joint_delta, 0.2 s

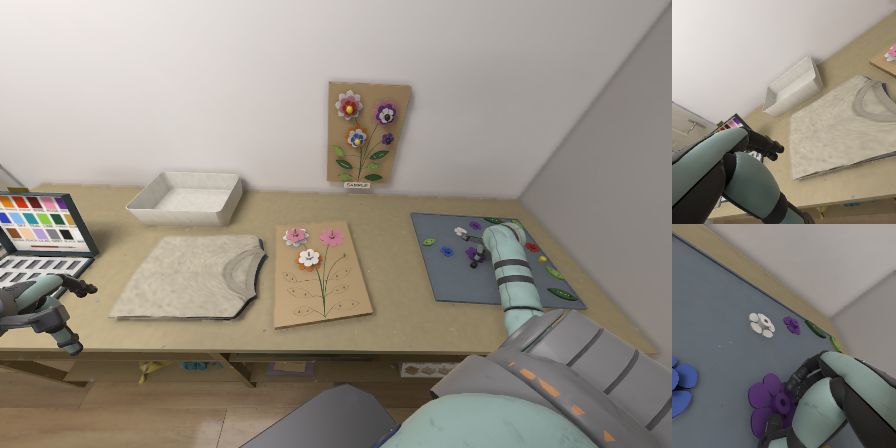R joints -3 37 44 80 37 -79 52, 271 -726 9, 0 0 -100, 35 -94 0, 17, tips 14 19 91, 14 60 91, 5 37 63. L joints 42 47 -16 136 105 -149 115, 419 205 253, 0 0 -100, -100 0 0, 81, tips 13 10 103, 18 -89 104, 3 -90 105. Torso joints 276. Base. Head -30 40. Camera 113 -43 607, 60 -38 -70, -50 -87 5

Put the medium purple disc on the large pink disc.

R500500500500500500500493t501505500i501495501m500500500 B500500500
